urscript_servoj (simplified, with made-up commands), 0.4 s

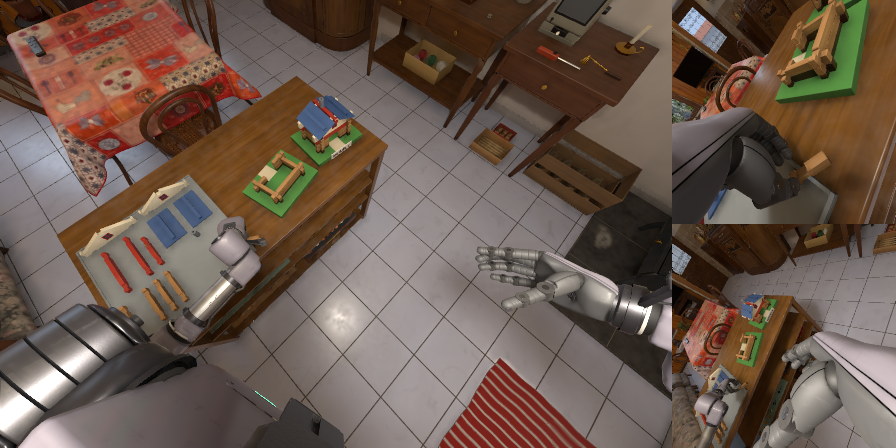R joints -35 128 120 12 36 167, 399 -174 428, -50 80 -33, 77 24 -59, 96, tips 15 -12 123, 26 105 124, 5 106 125, -16 106 122, -40 102 103. L joints -29 18 116 -20 -73 58, 273 431 57, -14 10 -98, -68 -73 2, 24, tips 15 -27 124, 22 -66 126, 5 -66 125, -11 -40 66, -27 -37 59. Torso joints 770. Base. Head 30 69. Camera 209 28 838, 32 18 -93, 50 -87 0
right: servoj([-0.6129, 2.2361, 2.0974, 0.2013, 0.6250, 2.9165])
right: rq_move(0)
right: set_thumb([0.015, -0.012, 0.123])
right: set_index([0.026, 0.105, 0.124])
right: set_middle([0.005, 0.106, 0.125])
right: set_ring([-0.016, 0.106, 0.122])
right: set_little([-0.040, 0.102, 0.103])
left: servoj([-0.5130, 0.3056, 2.0202, -0.3559, -1.2776, 1.0106])
left: rq_move(192)
left: set_thumb([0.015, -0.027, 0.124])
left: set_index([0.022, -0.066, 0.126])
left: set_middle([0.005, -0.066, 0.125])
left: set_ring([-0.011, -0.040, 0.066])
left: set_little([-0.027, -0.037, 0.059])
set_torso([0.770])
set_base([0.000, 0.000, 0.0000])
set_head([0.5212, 1.1990])

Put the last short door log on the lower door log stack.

right: servoj([-0.6124, 2.2357, 2.0962, 0.1999, 0.6263, 2.9179])
left: servoj([-0.4950, 0.2858, 2.0064, -0.3670, -1.2775, 0.9987])
left: set_ring([-0.012, -0.040, 0.065])
set_base([0.000, 0.000, 0.0002])
